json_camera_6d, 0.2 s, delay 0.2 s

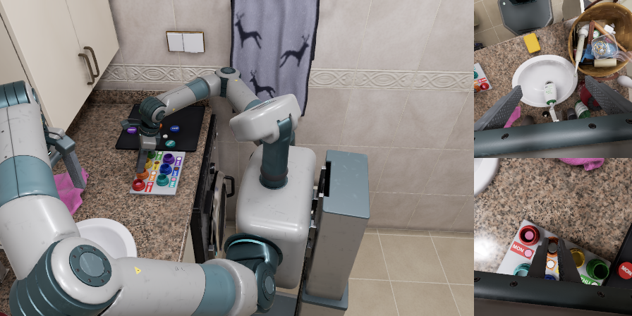R -362 35 1426, -32 76 57, -26 -64 72, 18. L -371 103 812, 1 74 67, -22 66 -72, 128. Base. Camera 1918, -1 -74 -67
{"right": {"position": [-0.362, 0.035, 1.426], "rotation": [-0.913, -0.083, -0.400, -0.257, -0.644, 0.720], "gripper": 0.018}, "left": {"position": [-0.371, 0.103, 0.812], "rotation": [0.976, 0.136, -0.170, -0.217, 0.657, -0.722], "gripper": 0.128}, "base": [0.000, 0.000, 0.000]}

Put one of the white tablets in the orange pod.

{"right": {"position": [-0.361, 0.037, 1.428], "rotation": [-0.911, -0.083, -0.403, -0.257, -0.650, 0.715], "gripper": 0.033}, "left": {"position": [-0.371, 0.103, 0.812], "rotation": [0.976, 0.137, -0.169, -0.217, 0.657, -0.722], "gripper": 0.128}, "base": [0.000, 0.000, 0.000]}
